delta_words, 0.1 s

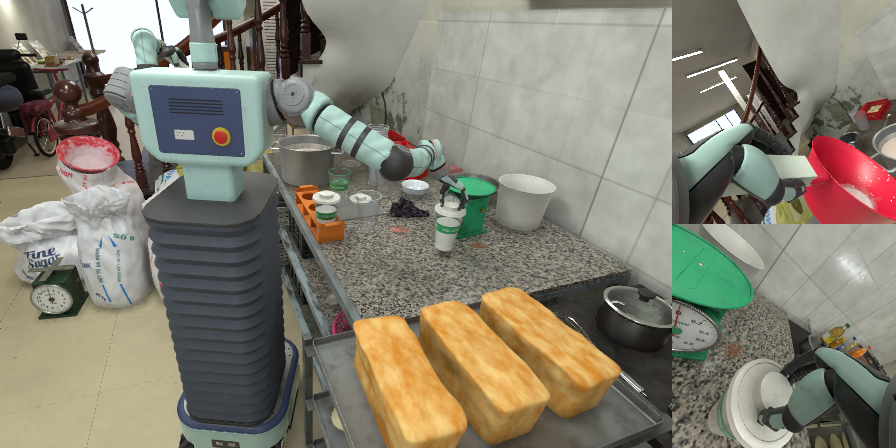R 402 538 1168, 0 100 0, 97 0 -26, 43, tips 14 11 105, 18 68 106, 3 66 105. L -588 187 1620, 31 86 41, -2 44 -90, 27, tips 13 -18 104, 17 -57 105, 3 -58 105. Base. Camera 731, 1 47 88, 100 -3 0

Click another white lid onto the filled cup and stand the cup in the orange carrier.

R up 1 close 15t501535490i499475494m500488497 L left 1 close 15t502481495i499512496m500505498 B500500500
